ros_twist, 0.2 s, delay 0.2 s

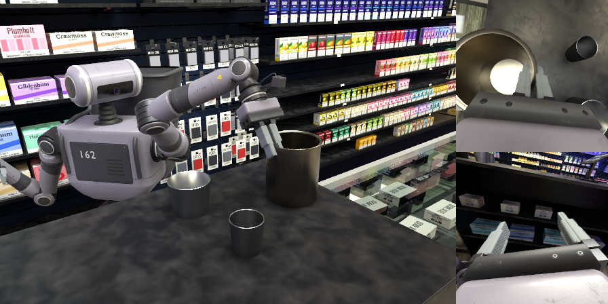R 294 -341 1149, 67 74 -7, 71 -62 33, 94. L 400 624 1337, 44 41 -80, 68 -73 0, 12. Camera 1142 677 1626, -91 -20 -36, -20 98 -3

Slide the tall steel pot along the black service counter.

right_twist: {linear: {x: 0.000, y: 0.000, z: 0.000}, angular: {x: 0.00, y: 0.00, z: 0.00}}
right_gripper: {position: 0.094}
left_twist: {linear: {x: -0.034, y: -0.017, z: -0.003}, angular: {x: 0.01, y: -0.01, z: 0.02}}
left_gripper: {position: 0.036}
